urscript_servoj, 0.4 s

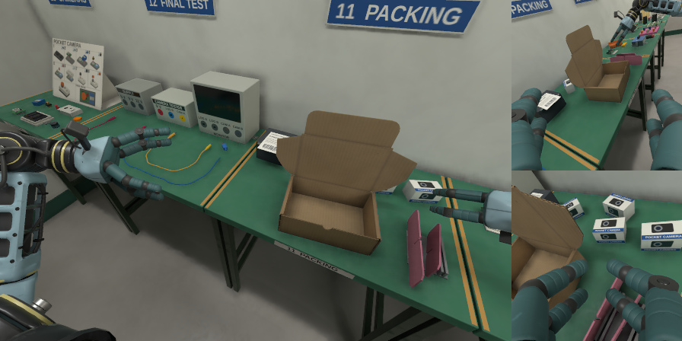R joints 19 63 -6 116 -99 62 -79, 536 -264 149, 61 49 -62, 40 -87 -29, 18, tips 19 -16 131, 19 18 131, -19 18 131, -19 -18 131. L joints -7 38 47 120 -62 91 -152, 380 311 230, 45 -86 -22, -88 -38 -30, 112, tips 19 66 131, 19 -66 131, -19 -66 131, -19 66 131. Torso joints 596. Base. Camera 131 27 503, 70 24 -67, 32 -95 0
servoj([0.3308, 1.1072, -0.1058, 2.0209, -1.7195, 1.0897, -1.3811]) # right
rq_move(213) # right
set_thumb([0.019, -0.016, 0.131]) # right
set_index([0.019, 0.018, 0.131]) # right
set_middle([-0.019, 0.018, 0.131]) # right
set_ring([-0.019, -0.018, 0.131]) # right
servoj([-0.1272, 0.6589, 0.8203, 2.1015, -1.0817, 1.5829, -2.6485]) # left
rq_move(0) # left
set_thumb([0.019, 0.066, 0.131]) # left
set_index([0.019, -0.066, 0.131]) # left
set_middle([-0.019, -0.066, 0.131]) # left
set_ring([-0.019, 0.066, 0.131]) # left
set_torso([0.596])
set_base([0.000, 0.000, 0.0000])

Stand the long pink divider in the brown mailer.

servoj([0.5713, 1.0604, -0.3705, 2.1241, -2.0783, 1.3574, -0.9316]) # right
rq_move(215) # right
set_thumb([0.019, -0.017, 0.132]) # right
set_index([0.019, 0.017, 0.131]) # right
set_middle([-0.019, 0.017, 0.131]) # right
set_ring([-0.019, -0.017, 0.131]) # right
servoj([-0.1268, 0.6592, 0.8199, 2.1005, -1.0812, 1.5833, -2.6489]) # left
set_base([0.000, 0.000, -0.0001])
